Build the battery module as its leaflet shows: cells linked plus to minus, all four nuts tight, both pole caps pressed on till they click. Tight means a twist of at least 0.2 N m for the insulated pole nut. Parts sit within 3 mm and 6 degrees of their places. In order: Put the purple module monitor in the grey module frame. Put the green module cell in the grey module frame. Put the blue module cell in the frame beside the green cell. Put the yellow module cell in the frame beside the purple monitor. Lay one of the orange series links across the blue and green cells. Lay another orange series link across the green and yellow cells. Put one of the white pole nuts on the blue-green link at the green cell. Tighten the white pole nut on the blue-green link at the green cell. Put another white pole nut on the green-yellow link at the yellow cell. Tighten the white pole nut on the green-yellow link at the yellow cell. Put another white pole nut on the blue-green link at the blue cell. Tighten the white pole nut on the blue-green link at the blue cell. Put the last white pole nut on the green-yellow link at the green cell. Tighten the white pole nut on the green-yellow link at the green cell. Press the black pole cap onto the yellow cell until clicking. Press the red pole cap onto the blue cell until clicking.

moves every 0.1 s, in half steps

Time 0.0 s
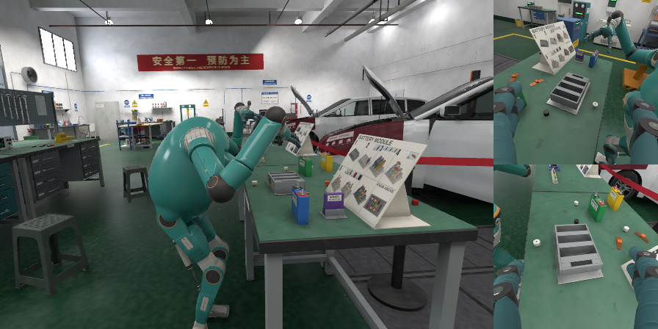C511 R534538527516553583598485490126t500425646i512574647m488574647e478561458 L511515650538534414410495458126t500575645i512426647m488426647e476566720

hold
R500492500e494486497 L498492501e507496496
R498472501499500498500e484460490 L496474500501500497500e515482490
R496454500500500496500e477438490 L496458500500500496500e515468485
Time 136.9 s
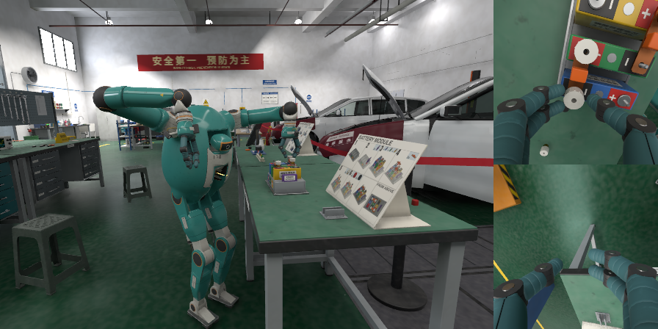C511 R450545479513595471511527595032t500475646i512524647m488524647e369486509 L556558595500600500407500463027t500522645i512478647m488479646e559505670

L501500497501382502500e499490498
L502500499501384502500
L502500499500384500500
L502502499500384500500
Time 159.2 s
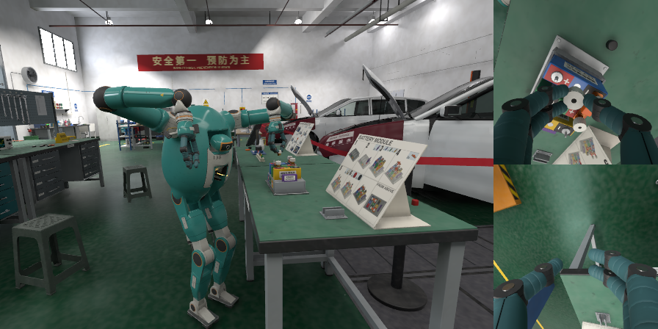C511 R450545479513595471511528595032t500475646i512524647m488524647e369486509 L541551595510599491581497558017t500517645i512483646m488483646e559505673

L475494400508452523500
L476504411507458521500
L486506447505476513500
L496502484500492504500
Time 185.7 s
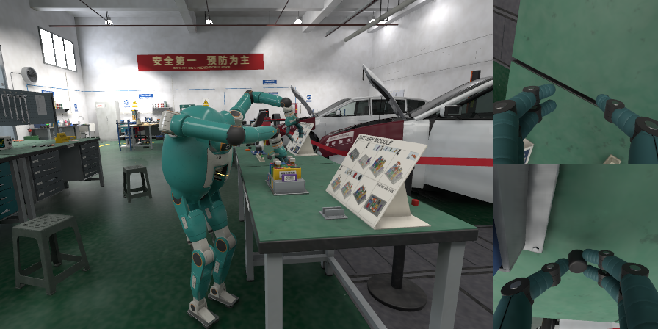C511 R553582620533593517453500588015t500484645i512516646m488516646e486527552 L580545696531595508414532460050t500534645i512467647m488468647e505476737

R500470500t500508497i500493497
Rt500508498i500494498m500493498
Rt500507498m500494498
hold
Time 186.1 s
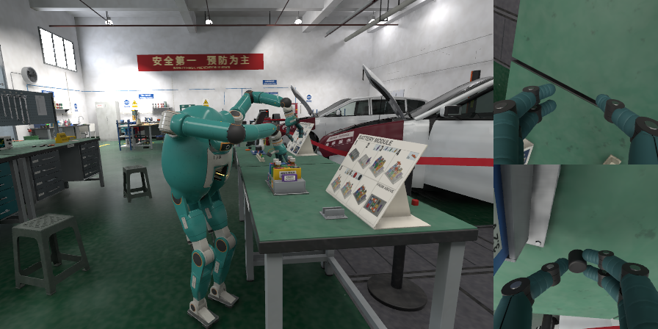C511 R553580620532593517453500588016t500483645i512516646m488516646e486525551 L581545696531595508414532460050t500534645i512467647m488468647e505476737

R500492500t500507497i500495498
R500458500t500506497m500495498
R500420500t500506498
R500402500
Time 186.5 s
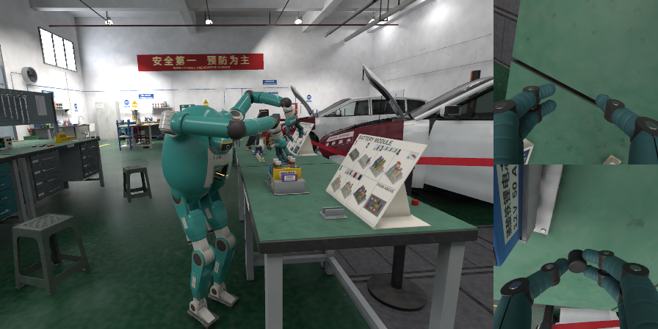C511 R553568620533593517453500588016t500483645i512516646m488516646e487520551 L581545696531595508414532460050t500534645i512467647m488468647e505476737

R500402500t500507497m500494498e504438503
R501404488t500508497 L500500500
R501412472501498502500
R504442444501494502500i500494498
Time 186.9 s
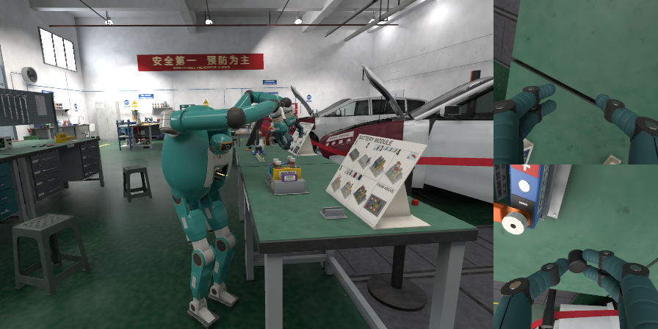C511 R553548616532593518452500588016t500483645i512516646m488516646e487508550 L581545696531595508414532460050t500534645i512467647m488468647e505476737

R506472416500492500500
R505496402501492502500
R507506401501490502500
R507512401498490501500
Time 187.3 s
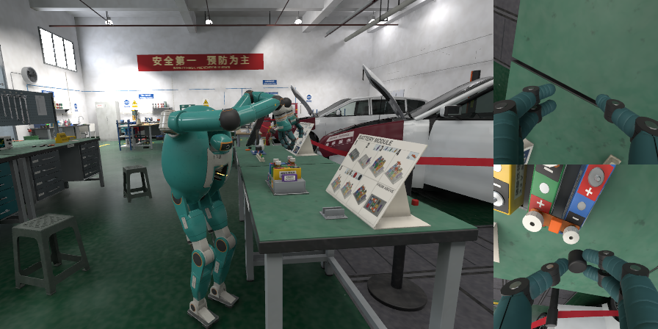C511 R554548594530593520446499584016t500483645i512516646m488516646e482509537 L581545696531595508414532460050t500534645i512467647m488468647e505476737

R507514401498492501500
R507514401501492502500
R508516403501492502500
R506526409500492500500
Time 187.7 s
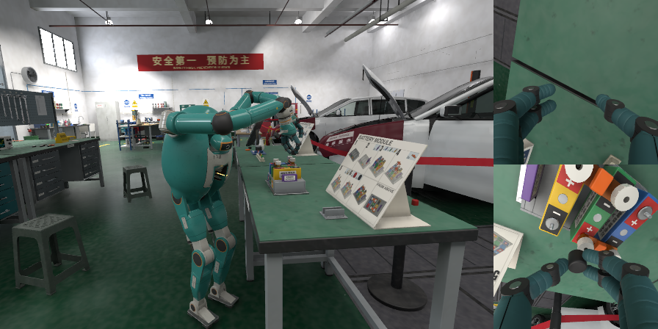C511 R556551573527594523441498581016t500483645i512516646m488516646e476513527 L581545696531595508414532460050t500534645i512467647m488468647e505476737

R504534421500494500500
R504524455500496500500
R502508486e496496493
hold
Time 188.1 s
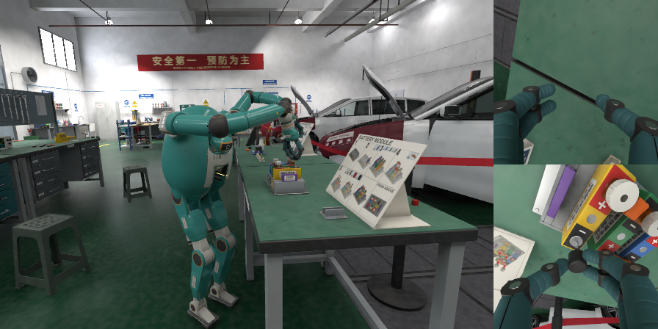C511 R556555565527593524438498579016t500483645i512516646m488516646e472515523 L581545696531595508414532460050t500534645i512467647m488468647e505476737

hold
R501514502
R501526502
R501526502
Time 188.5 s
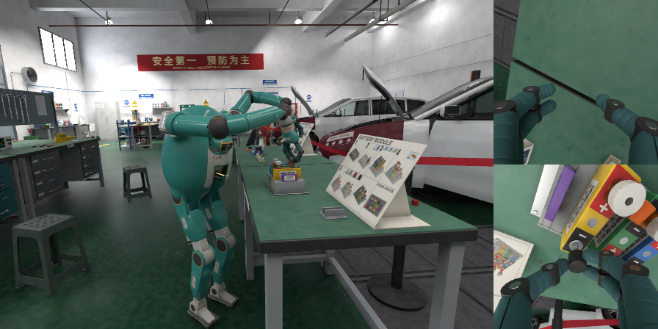C511 R556559565527593523439498579016t500483645i512516646m488516646e472516523 L581545696531595508414532460050t500534645i512467647m488468647e505476737

R500516500t500510497i500492498m500492498
R500514500t500516494i500488496m500488496
R500516500t500517493i500486495m500486495
R500516500
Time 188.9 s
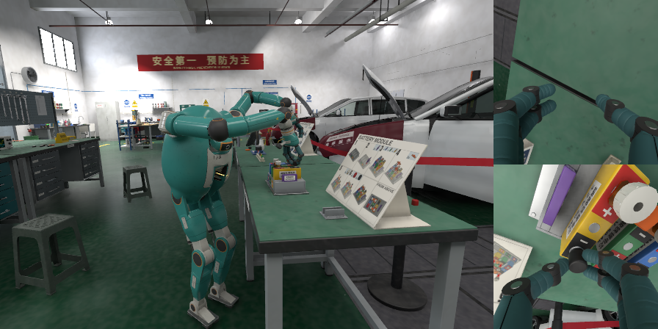C511 R556562565527593523439498579015t500484645i512516646m488516646e472518523 L580545696531595508414532460050t500534645i512467647m488468647e505476737

R500516500
R500516500m500487495
R500518500m500486495
R500518500t500518492i500485494m500485494
